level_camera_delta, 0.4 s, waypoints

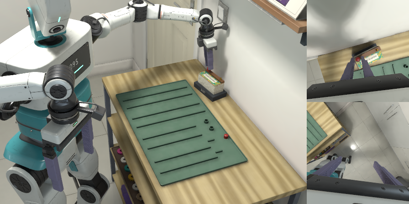R -196 744 693, 0 100 0, -41 0 -91, 128. L 273 1029 1619, 15 99 3, 23 0 -97, 27. Base. Camera 1149, 0 61 79, 100 0 0

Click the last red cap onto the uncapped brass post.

R500500500 L505490441501500500500 B500500500
